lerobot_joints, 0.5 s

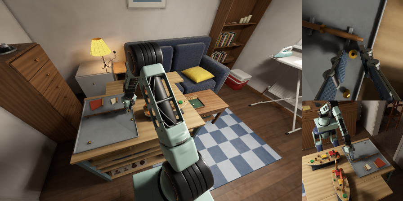R joints -9 46 3 99 9 20 -28, 599 142 862, 24 14 -96, 51 -86 0, 29. Torso joints 394. Base. Head -16 45. Camera -2 113 1532, 68 -19 -71, -27 -96 0
{"j1.pos": -9.3, "j2.pos": 45.6, "j3.pos": 2.9, "j4.pos": 99.0, "j5.pos": 9.1, "j6.pos": 20.3, "j7.pos": -27.8, "grip.pos": 21, "t1.pos": 393.6, "forward.pos": 0.0, "left.pos": 0.0, "turn_left.pos": 0.0, "pan.pos": -15.9, "tilt.pos": 45.0}

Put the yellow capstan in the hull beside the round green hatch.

{"j1.pos": -8.9, "j2.pos": 45.6, "j3.pos": 3.3, "j4.pos": 99.1, "j5.pos": 9.3, "j6.pos": 20.1, "j7.pos": -28.0, "grip.pos": 0, "t1.pos": 393.5, "forward.pos": -0.1, "left.pos": 0.0, "turn_left.pos": 0.0, "pan.pos": -15.8, "tilt.pos": 44.9}
